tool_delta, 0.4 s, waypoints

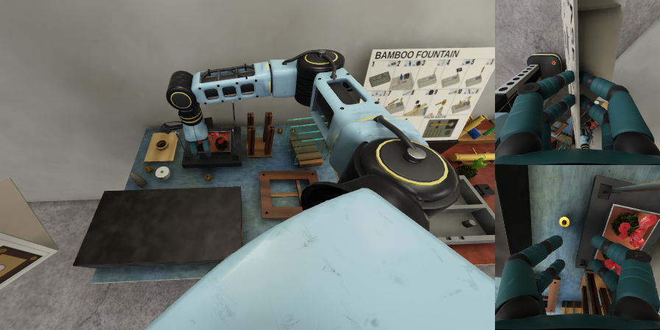R -152 488 385, 0 100 1, -23 -1 97, 35, tips 19 -26 130, 19 25 130, -19 25 130, -19 -26 130. L -571 126 -50, 0 100 0, -65 0 76, 0, tips 19 4 130, 19 -10 130, -19 -9 130, -19 5 130. Base. Head -41 57. Camera 640, 0 84 55, 100 0 0

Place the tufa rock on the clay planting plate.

R632485524500501474507t500497500i500504501m500504501r500497501 L501500500500500500500t500493497i500515492m500519489r500486492 B500500500 E501500
